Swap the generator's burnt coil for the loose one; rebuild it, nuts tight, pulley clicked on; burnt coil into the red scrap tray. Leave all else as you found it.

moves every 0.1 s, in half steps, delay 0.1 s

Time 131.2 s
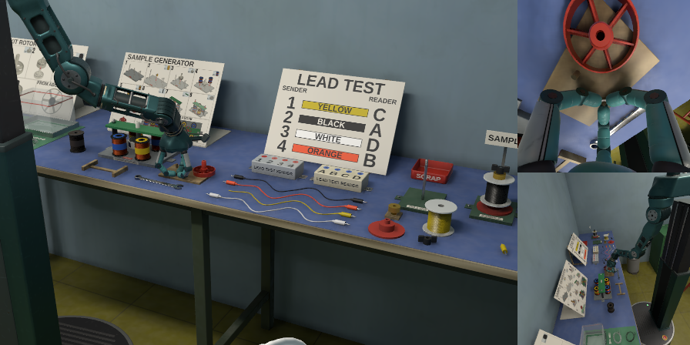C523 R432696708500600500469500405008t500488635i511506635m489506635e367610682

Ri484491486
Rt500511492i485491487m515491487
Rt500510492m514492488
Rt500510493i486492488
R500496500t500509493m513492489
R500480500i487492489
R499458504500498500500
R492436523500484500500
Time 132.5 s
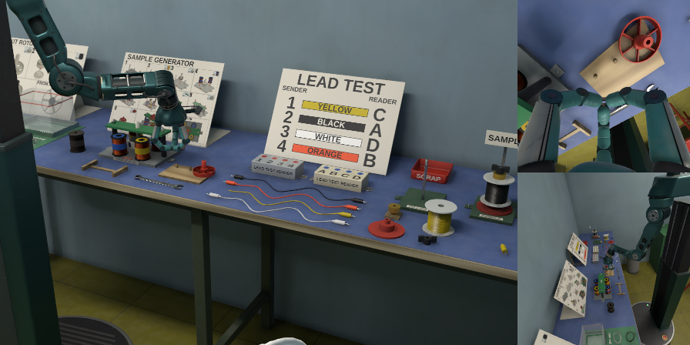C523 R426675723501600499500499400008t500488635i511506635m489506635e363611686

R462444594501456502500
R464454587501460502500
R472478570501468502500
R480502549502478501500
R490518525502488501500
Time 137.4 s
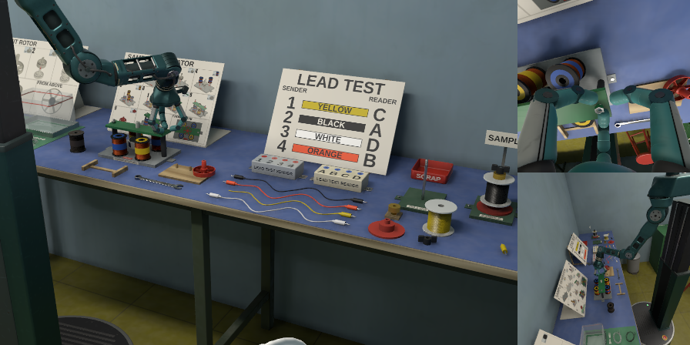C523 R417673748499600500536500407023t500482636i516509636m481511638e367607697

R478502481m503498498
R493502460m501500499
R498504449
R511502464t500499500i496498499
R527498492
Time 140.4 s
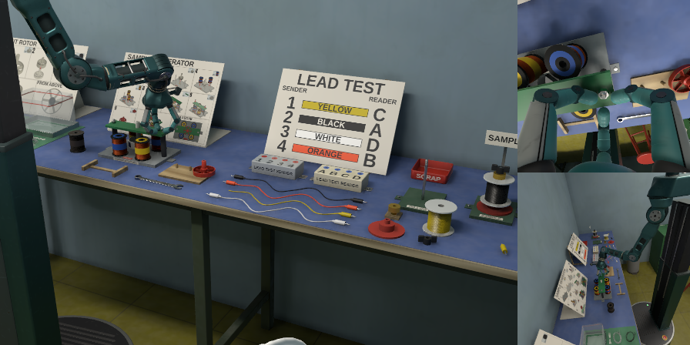C523 R415673742499600500536500407021t500480637i516509636m484509636e365609694

R542500526
R527502530
R497502528t500503499
R472498525t500501500
R458496522
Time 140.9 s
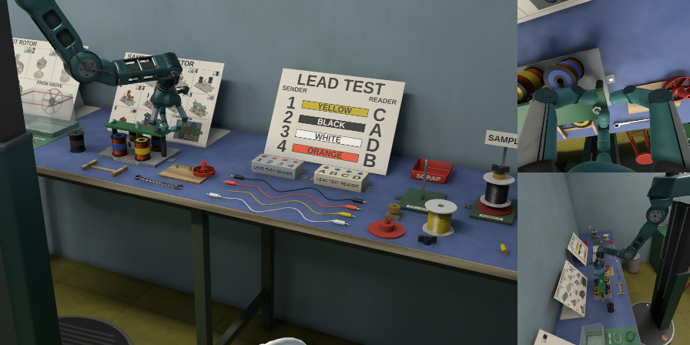C523 R420673748500600499536499407022t500482636i516509636m481511637e369607697

R460500507t500499500
R476502482m504498499
R492502463m501499500
R498506449
R511502464
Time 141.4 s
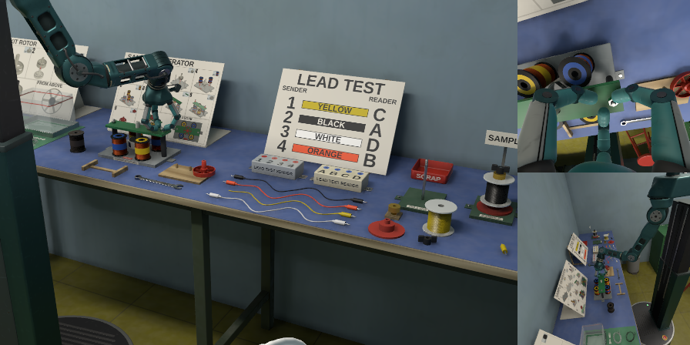C523 R414672746501600500536499407023t500481636i519511638m484509636e363610694

R526498491i496498498
R537498515i499500499
R542500526t500502499
R527500530
R495502528t500503499
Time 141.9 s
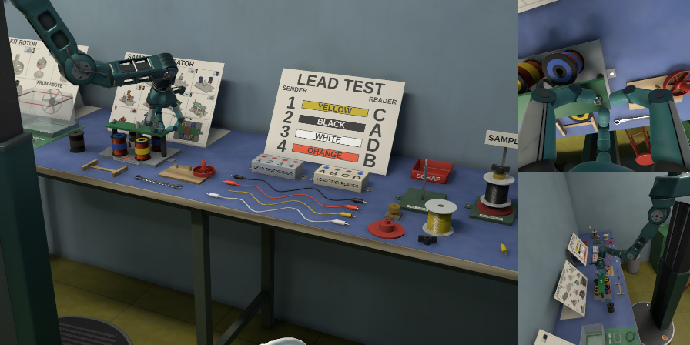C523 R420672746500600499536499407021t500480637i516509636m484509636e370606697

R470500525t500501500
R456498523
R462498506t500499500
R478502481m503498498
R494502462m501500499
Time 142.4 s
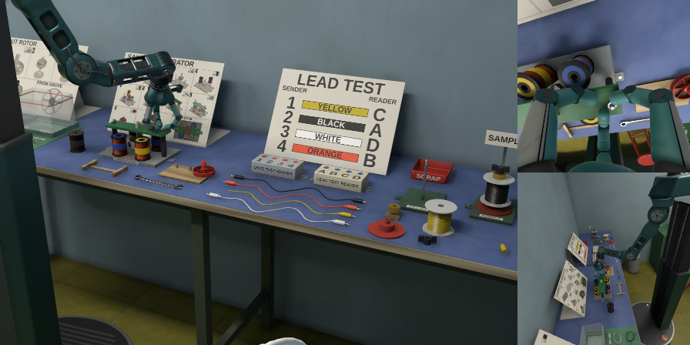C523 R414672749501600500536500407022t500481636i517510637m484509637e365609696

R498504449
R510502462
R526498489i497498499
R537498515i499499500
R545500527
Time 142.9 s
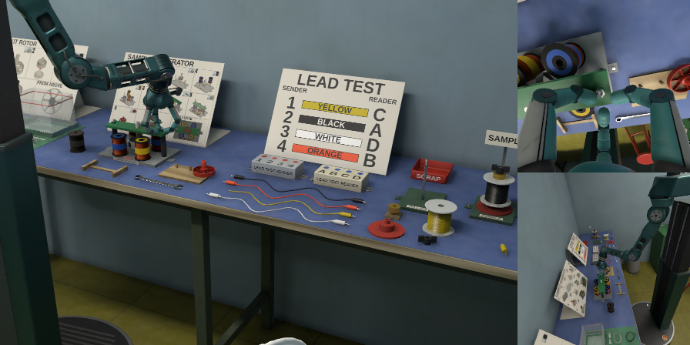C523 R415673742499600500537500407022t500479637i516509636m484509636e367608695

R534500534t500504499
R501504525t500503499
R479500506t500501500
R469498494m502499500
R474498495m502499500
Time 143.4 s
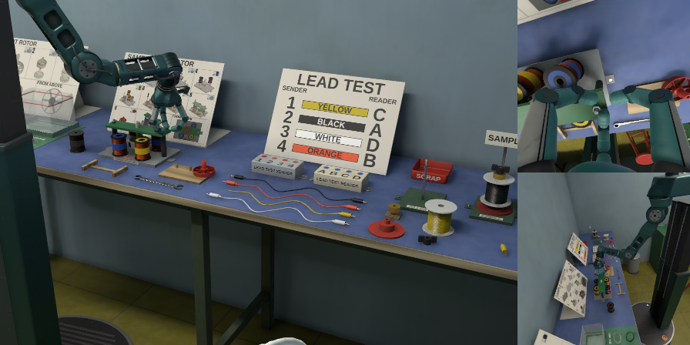C523 R419673746499600500536500407021t500482636i516509636m483510637e368607696

R489500499
hold
hold
hold
hold
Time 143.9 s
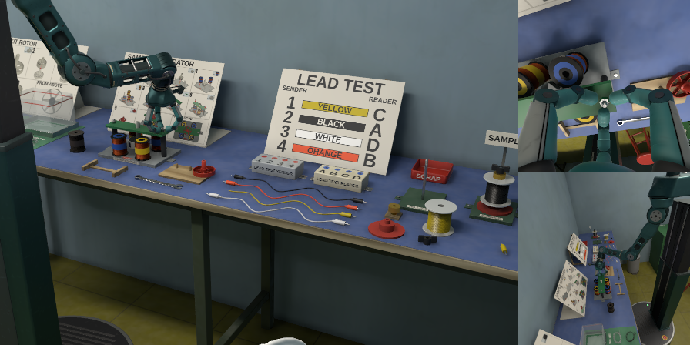C523 R417673746500600500536500407020t500482636i516509636m484509637e367608696

hold
hold
R499500502
hold
R500500500
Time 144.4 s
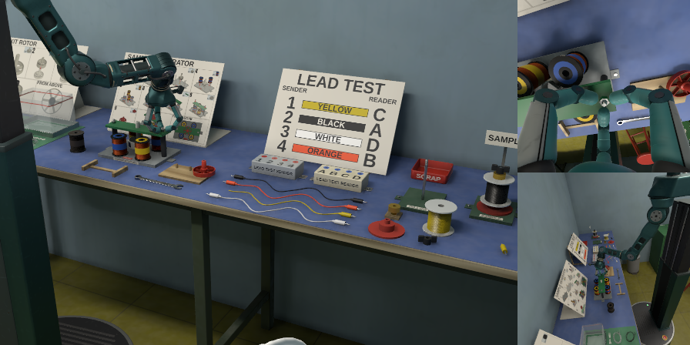C523 R416672746500600500536500407020t500482636i516509636m484509637e367608696

hold
hold
R505500511
R512500520
R498500523
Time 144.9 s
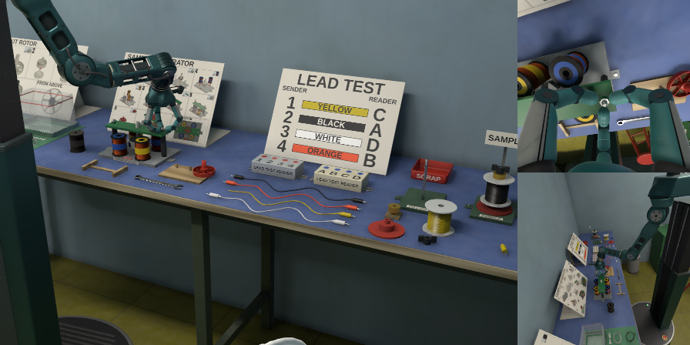C523 R417673748500600500536500407020t500482636i516509636m484509637e368607697

R480500518
R475500501
R481500476
R489500460
R495504454
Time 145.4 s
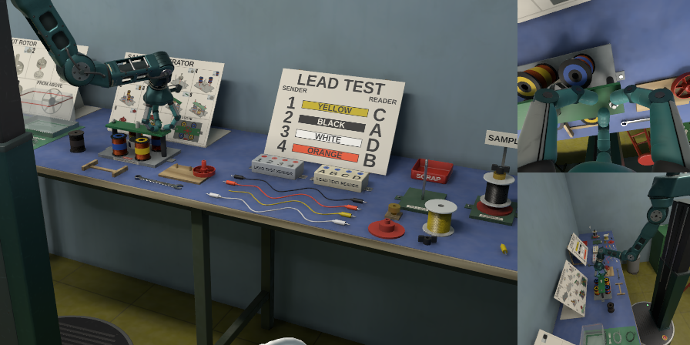C523 R414672748501600500536500407023t500482636i519511638m484509637e364609695

R510502470
R529500494i497498498
R539500514i499500500
R541500522
R522500525t500503498
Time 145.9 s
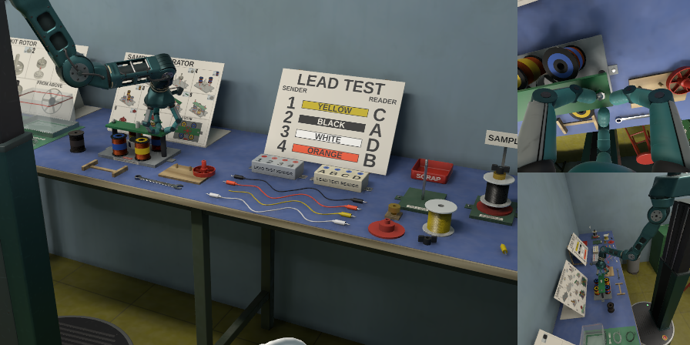C523 R418672745500600500536500407022t500479638i516509636m484509637e369607696

R491500527
R470500525
R455500525
R465500508m504498497
R478502481
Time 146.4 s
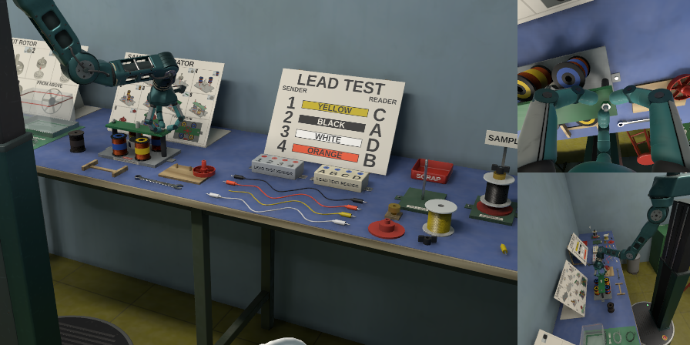C523 R415672750500600500536500407021t500482636i516509637m483510637e366608697

R493502460m501500500
R498504449
R510502460i496498497
R526498489i496498497
R537498515i499499499
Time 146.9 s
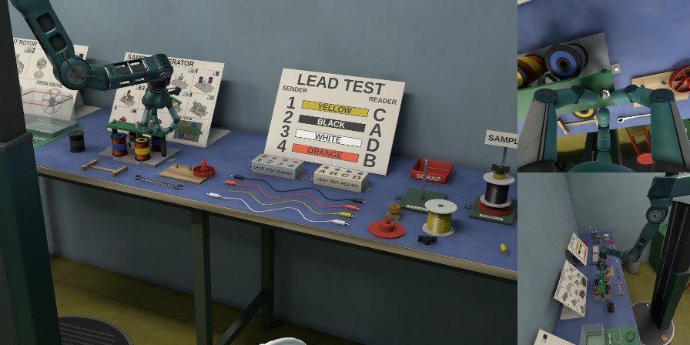C523 R415673742499600500536500407021t500481637i517510637m484509637e365609694

R543500527
R529500531
R495502528
R470500525
R453500524
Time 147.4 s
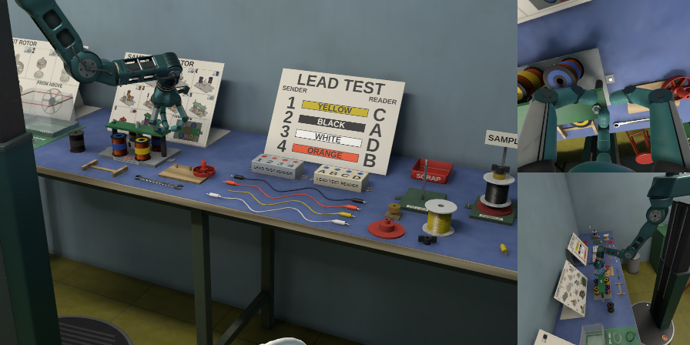C523 R420672747500600499536499407023t500481636i516509636m481511638e369607697

R455500511m505497497
R475502484
R494502462m501500499
R502504448
R513504451
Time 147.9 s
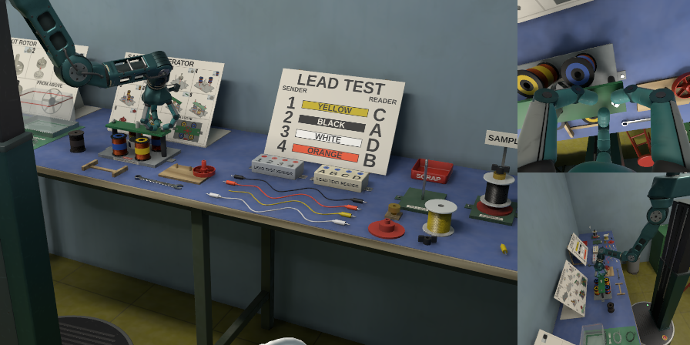C523 R413672749501600501537501407021t500481636i517510637m484509636e364609695

R521504463m499500501
R535496501
R539500520
R523504531t500506497
R495504533
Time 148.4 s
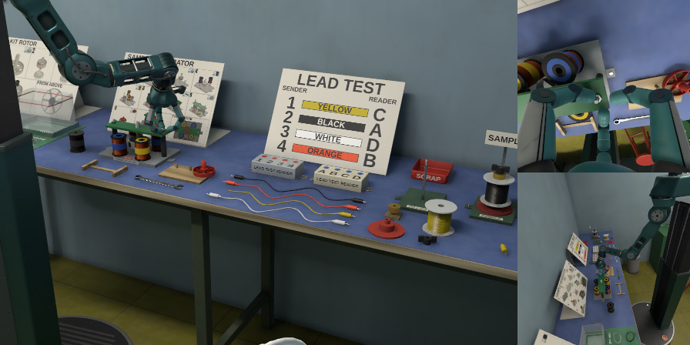C523 R419672745500600500536500407021t500480637i516509636m484509637e370606697

R472500526t500501500
R455498523
R458498508t500499500m506497497
R475502484t500499500
R502506479m501499499
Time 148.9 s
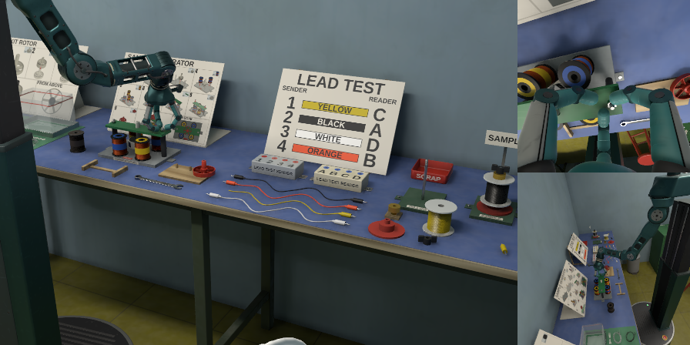C523 R413672750501600500536500407022t500482636i518511638m484510637e365609696

R518510476
R518504483
Ri498499499
hold
Ri500500501
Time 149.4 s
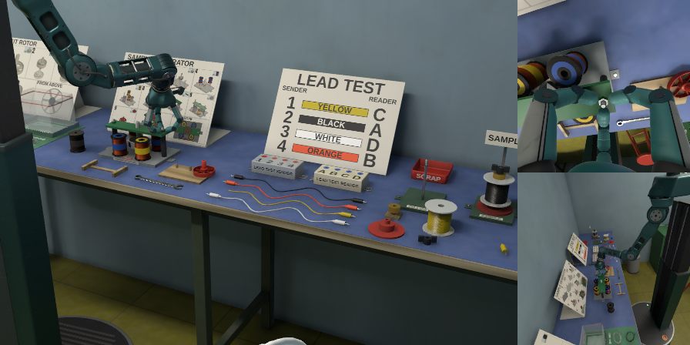C523 R416673746500600500536500407020t500481636i516509636m484509636e366608696

Rt500505500i496498500m504498500
hold
Ri496498500m504498500
R499498498t500504500i501500500m504498500
Rt500504500m499500500
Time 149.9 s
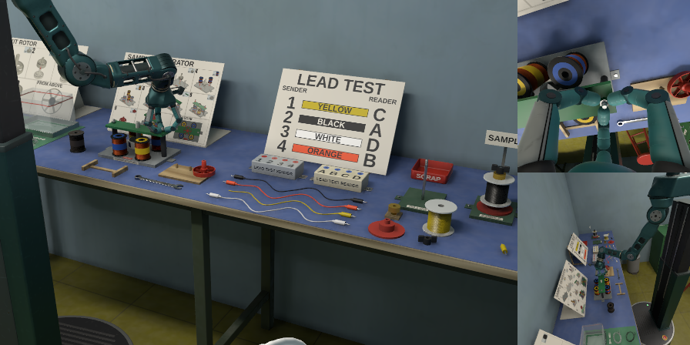C523 R416673746500600500536500407012t500486636i513507637m488507636e367608696

Rt500506495i490494493m508495493
Rt500511490i483490486m516491486
Rt500507493i486492490m512493490
R500500500502512499500i486492490m513493490
R500500500500530500500i485492489m514492489
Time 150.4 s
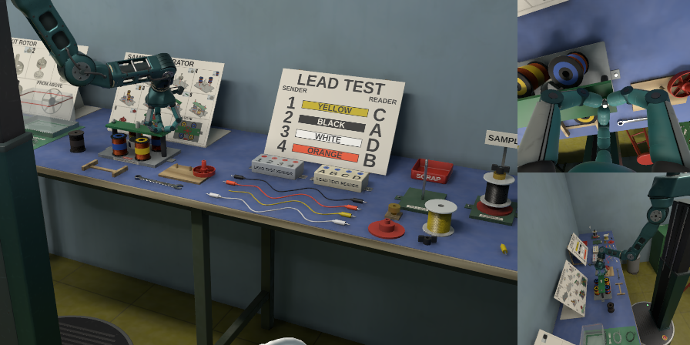C523 R416673746500600500536500407010t500488635i513507636m488507635e366608695

R500500500500546500500t500508494i485491488
R500500500500552500500i484491488m515492488
R500502500500554500500t500509493i484491487m515491487
R500502500500554500500t500510493i484491487m516491487
R498502501500552500500i484491487m516491486
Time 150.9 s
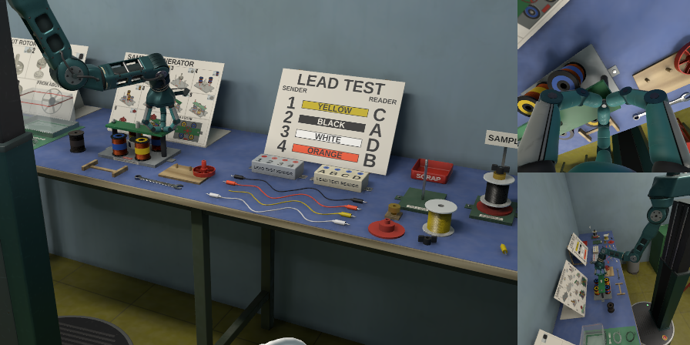C523 R416673746500600500494500400008t500488635i511506635m489506635e360611693

R498502501500552500500t500510493m516490486
R498502501499552498500t500511492i483491486m517490485
R498502501499552498500
R498502501500542500500t500512491i482490484m518489483
R498502501500522500500
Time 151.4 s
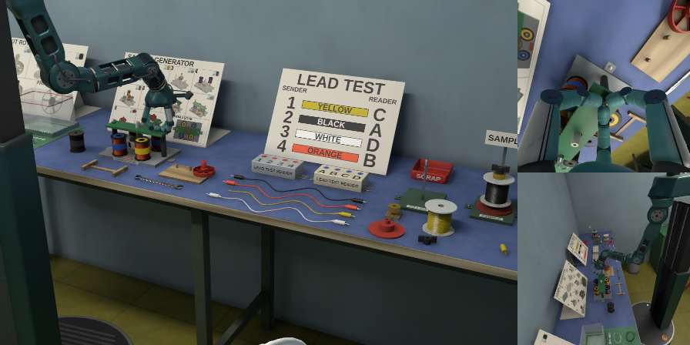C523 R416673746500600500451500413008t500488635i511506635m489506635e355612691

Ri481489483m519489482
Rt500513490i480489482m519488481
hold
R498500501t500507495i489494492m511493491
R498498501t500500501i499500500m501500500
R498496501t500499500i501500500m499500500
R498494501t500498500i502501500m498501500
